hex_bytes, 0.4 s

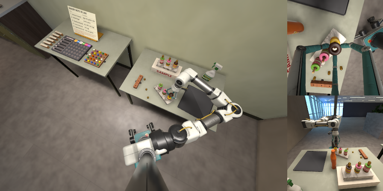R 268 879 353, 0 100 0, -75 0 -67, 39, tips 0 -27 199, 22 13 199, -22 12 199. Base. Camera 1039, 0 93 37, 100 0 0

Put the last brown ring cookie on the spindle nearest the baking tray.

8078059D7800800800DCA800800800800800800800800800800800800
